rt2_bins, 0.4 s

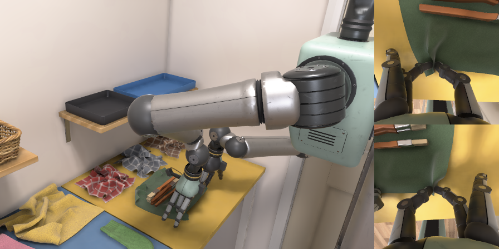R 428 -83 841, 14 0 -99, -1 -100 0, 0, tips 0 -16 145, 23 84 143, 0 1 145, -23 87 141. L 427 71 823, 14 0 -99, 0 -100 0, 0, tips 0 3 143, 23 -84 143, 0 -15 143, -23 -78 145. Base. Camera -24 854 1549, 47 -79 -41, -84 -54 8

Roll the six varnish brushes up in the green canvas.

0 139 127 140 129 130 118 255 128 128 128 128 128 128 128 128 128 128 128 128 140 128 152 126 129 136 255 128 135 133 128 128 128 128 116 135 128 128 128 128 128 128
